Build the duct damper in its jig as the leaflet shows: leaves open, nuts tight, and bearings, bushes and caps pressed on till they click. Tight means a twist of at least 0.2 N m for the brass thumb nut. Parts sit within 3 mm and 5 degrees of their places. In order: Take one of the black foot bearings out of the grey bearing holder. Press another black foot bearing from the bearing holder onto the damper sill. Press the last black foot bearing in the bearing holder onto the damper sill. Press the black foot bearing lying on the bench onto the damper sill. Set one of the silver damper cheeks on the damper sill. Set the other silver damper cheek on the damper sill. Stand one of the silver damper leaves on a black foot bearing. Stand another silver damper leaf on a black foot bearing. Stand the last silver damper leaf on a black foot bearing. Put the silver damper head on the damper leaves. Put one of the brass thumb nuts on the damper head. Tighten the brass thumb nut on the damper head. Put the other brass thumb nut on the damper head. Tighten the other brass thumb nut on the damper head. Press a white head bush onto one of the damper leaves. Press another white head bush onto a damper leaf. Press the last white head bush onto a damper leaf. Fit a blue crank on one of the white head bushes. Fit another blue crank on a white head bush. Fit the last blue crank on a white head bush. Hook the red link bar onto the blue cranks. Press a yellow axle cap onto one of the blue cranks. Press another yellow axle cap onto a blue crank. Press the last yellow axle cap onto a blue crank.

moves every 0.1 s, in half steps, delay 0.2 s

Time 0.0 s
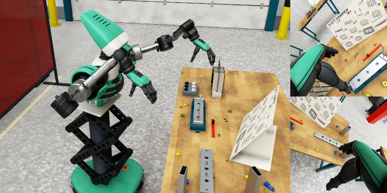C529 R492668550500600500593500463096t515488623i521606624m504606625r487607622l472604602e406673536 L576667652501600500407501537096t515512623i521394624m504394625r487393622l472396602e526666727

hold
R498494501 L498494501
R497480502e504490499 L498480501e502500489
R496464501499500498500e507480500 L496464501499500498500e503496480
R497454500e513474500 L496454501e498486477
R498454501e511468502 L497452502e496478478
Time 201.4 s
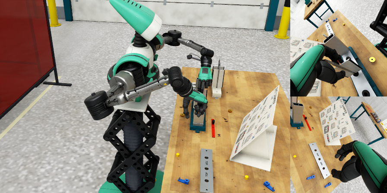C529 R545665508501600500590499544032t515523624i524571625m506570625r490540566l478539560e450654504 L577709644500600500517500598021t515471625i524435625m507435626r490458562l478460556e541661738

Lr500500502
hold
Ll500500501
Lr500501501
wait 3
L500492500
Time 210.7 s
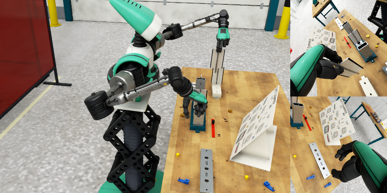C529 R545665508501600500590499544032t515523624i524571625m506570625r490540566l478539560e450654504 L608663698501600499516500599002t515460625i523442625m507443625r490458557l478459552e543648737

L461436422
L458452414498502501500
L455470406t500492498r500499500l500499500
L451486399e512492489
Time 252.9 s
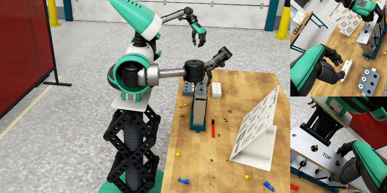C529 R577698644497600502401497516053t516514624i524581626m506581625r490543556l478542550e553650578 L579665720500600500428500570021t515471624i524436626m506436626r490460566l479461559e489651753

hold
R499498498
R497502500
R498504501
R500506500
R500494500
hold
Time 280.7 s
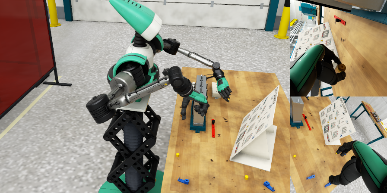C529 R545665508500600500590500544068t515505624i524588625m506588625r491540566l479539559e452657503 L627741669562574474537502593012t516474624i516438626m507456566r490458559l478459553e538679736

L500514500
hold
hold
hold
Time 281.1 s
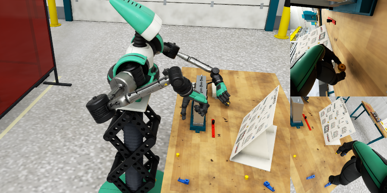C529 R545665508500600500590500544068t515505624i524588625m506588625r491540566l479539559e452657503 L628746669565570471540501591012t516474624i516438626m507456566r490458559l478459553e537681734

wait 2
L500500500
L500502500
L500504500
L500506500
L500506500
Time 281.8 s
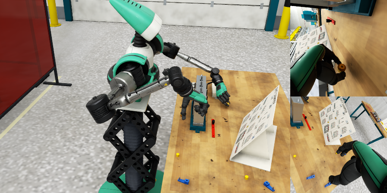C529 R545665508500600500590500544068t515505624i524588625m506588625r491540566l479539559e452657503 L628747669565570471540500591012t516474624i516438626m507456566r490458559l478459553e537682734

L499506498
L500506500
L500508500
L500508500
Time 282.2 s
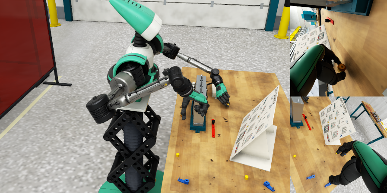C529 R545665508500600500590500544068t515505624i524588625m506588625r491540566l479539559e452657503 L628748669565570471540501591012t516474624i516438626m507456566r490458559l478459553e538682734

L500506500
L500500500
L500498500r500500501
Lt501495499
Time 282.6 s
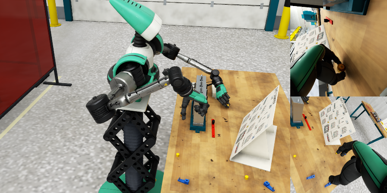C529 R545665508500600500590500544068t515505624i524588625m506588625r491540566l479539559e452657503 L628749669565570471540500591012t515474624i516438626m507456566r490458559l478459553e538683733

hold
hold
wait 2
Lt500498500i500502500
L498500501t500501500i500499500
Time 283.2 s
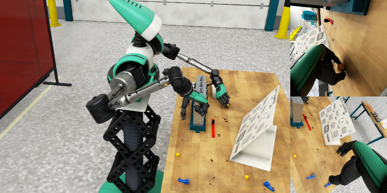C529 R545665508500600500590500544068t515505624i524588625m506588625r491540566l479539559e452657503 L628749669565570471540500591012t516474624i516438626m507456566r490458559l478459553e538683733

hold
Lt500502500i500499500
Lt500502500i500498500
Lt500504500i500496500
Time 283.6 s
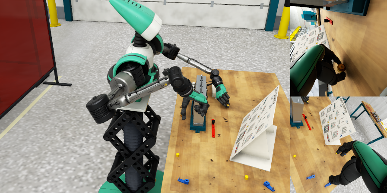C529 R545665508500600500590500544068t515505624i524588625m506588625r491540566l479539559e452657503 L628749669565570471540500591014t515475624i516437626m507456566r490458559l478459553e537683733

Lt500505500i500491499m500500502r500501503l500501502
Lt500503500r500502503l500501504
Lt500500501m499500506r500502504
Lt500499500i499499500r500501503l501501503
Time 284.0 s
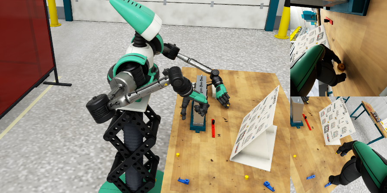C529 R545665508500600500590500544068t515505624i524588625m506588625r491540566l479539559e452657503 L628749669565570471540500591022t515480624i516430625m507456568r490459561l478460555e537683733

Lm500500504l501501502
Lm500500502r500500502
Ll500500501
hold
hold
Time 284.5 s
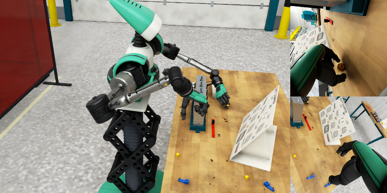C529 R545665508500600500590500544068t515505624i524588625m506588625r491540566l479539559e452657503 L628749669565570471540500591022t515479624i515427625m506457574r490460566l478461559e537683733

L500492500
L500484500
L498474504501498502500
L495464506502496506500t500502500i500498500
L486458518504492515500
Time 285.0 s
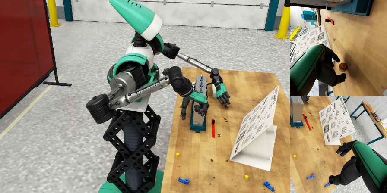C529 R545665508500600500590500544068t515505624i524588625m506588625r491540566l479539559e452657503 L628745670565571472539500592022t515479624i515427625m506457574r490460566l478461559e537681735

L478458531505486524500
L468464547507478532500
L459470558510474540500
L454476565510470547500
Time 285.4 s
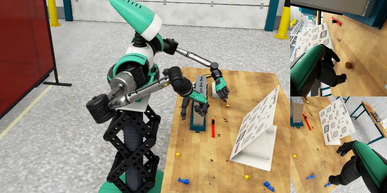C529 R545665508500600500590500544068t515505624i524588625m506588625r491540566l479539559e452657503 L623738676555581481530503595025t515481624i515425625m506456574r490460566l478461559e534673740

L455478569510468550500
L453480570507468552500
L453482573502468553500
L454482575500468553500
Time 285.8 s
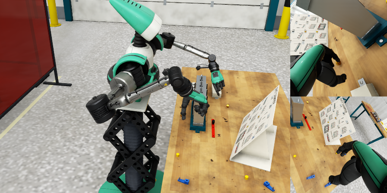C529 R545665508500600500590500544068t515505624i524588625m506588625r491540566l479539559e452657503 L611734691526596496506503600025t515481624i515425625m506456574r490460566l478461559e529666745

L454484575497468552500
L454484575494468552500
L454484575491468552500
L453486578488470551500
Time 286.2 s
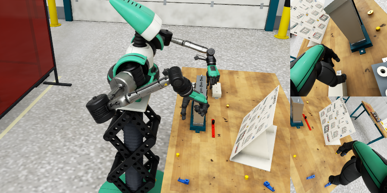C529 R545665508500600500590500544068t515505624i524588625m506588625r491540566l479539559e452657503 L600731707489599495481503598025t515481624i515425625m506456574r490460566l478461559e525662747

L453488578484470549500
L452488576482468549500
L454488575479470546500
L459490566483474538500
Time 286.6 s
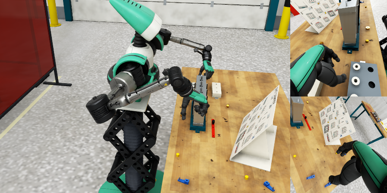C529 R545665508500600500590500544068t515505624i524588625m506588625r491540566l479539559e452657503 L588727723457588477457503590025t515481624i515425625m506456574r490460566l478461559e523662748

L466494551486480531500
L478496534491486522500
L487498520495492514500
L493498508
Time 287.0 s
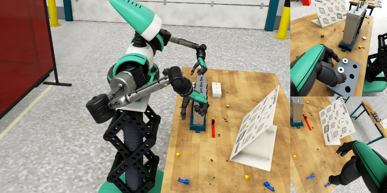C529 R545665508500600500590500544068t515505624i524588625m506588625r491540566l479539559e452657503 L580725734444573460443501582025t515481624i515425625m506456574r490460566l478461559e523663748

L498498501500500503500
hold
hold
L500500500
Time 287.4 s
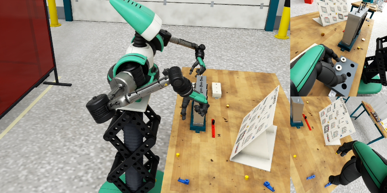C529 R545665508500600500590500544068t515505624i524588625m506588625r491540566l479539559e452657503 L579725735442570459442500581025t515481624i515425625m506456574r490460566l478461559e524664748

B499502495
B496506487
B493510477
B490513468
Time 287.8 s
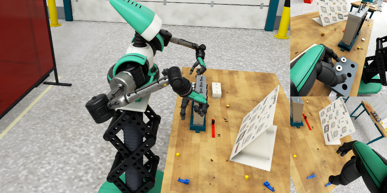C529 R543666508500600500591500542068t515505624i524588625m506588625r491540566l479539559e449657505 L581725734442571460443500582025t515481624i515425625m506456574r490460566l478461559e525664748

B488517459
B486521450
B484525442
B482527436
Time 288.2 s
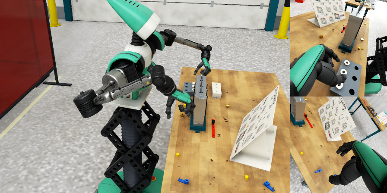C529 R524665510500600500595500531068t515505624i524588625m506588625r491540566l479539559e431657518 L589725729437571467453500589025t515481624i515425625m506456574r490460566l478461559e536664750

B480530431
B479532425
B478534421
B478535419
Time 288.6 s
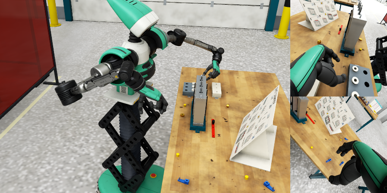C529 R494665518500600500599500511068t515505624i524588625m506588625r491540566l479539559e405657545 L602725720432571481472500596025t515481624i515425625m506456574r490460566l478461559e554664751

B477536418
B477536418
B478535419
B479534421
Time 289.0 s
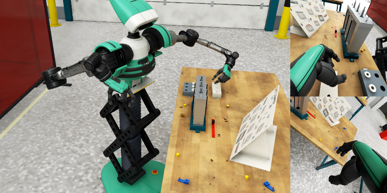C529 R461665535500600500599500487068t515505624i524588625m506588625r491540566l479539559e381657583 L615725706429571498497500600025t515481624i515425625m506456574r490460566l478461559e576664747

B479532424
B480530429
B482528435
B483525442
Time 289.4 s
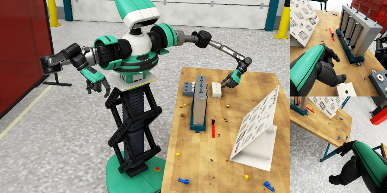C529 R436665558500600500594500465068t515505624i524588625m506588625r491540566l479539559e368657623 L623725689430571514519500598025t515481624i515425625m506456574r490460566l478461559e595664738

B485522449
B487518457
B490514465
B493510475
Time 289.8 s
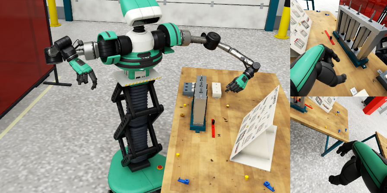C529 R421665578500600499587500451068t515505624i524588625m506588625r491540566l479539559e364657651 L627725678433571524534500594025t515481624i515425625m506456574r490460566l478461559e606664731

B496507485
hold
hold
hold
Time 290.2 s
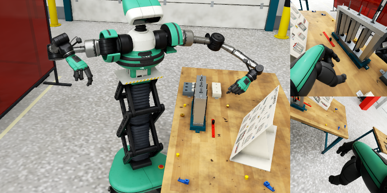C529 R417665584500600500584500446068t515505624i524588625m506588625r491540566l479539559e364657661 L628725674435571528539500592025t515481624i515425625m506456574r490460566l478461559e610664727

hold
hold
hold
hold
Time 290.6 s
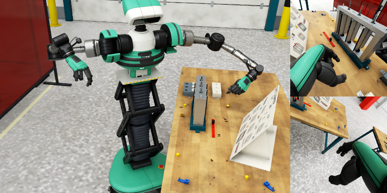C529 R417665584500600500584500446068t515505624i524588625m506588625r491540566l479539559e364657661 L628725673435571528539500592025t515481624i515425625m506456574r490460566l478461559e610664727

hold
hold
L501508494
L504518489500502500500
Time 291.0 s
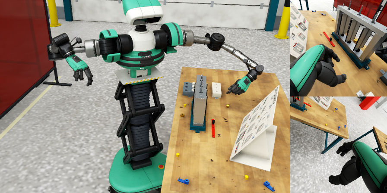C529 R417665583500600500585500447068t515505624i524588625m506588625r491540566l479539559e364657660 L628725673435571527539500592025t515481624i515425625m506456574r490460566l478461559e610664728

L508536484500504500500
L508552481500504500500
L505562484
L503560490
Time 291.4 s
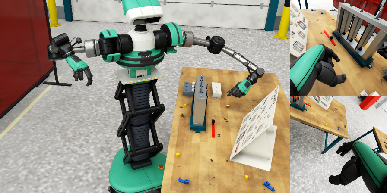C529 R417665583500600500585500447068t515505624i524588625m506588625r491540566l479539559e364657660 L630734670435570529541500591025t515481624i515425625m506456574r490460566l478461559e610670720

L502544496500502497500
L500528500
L500512500
L500504500
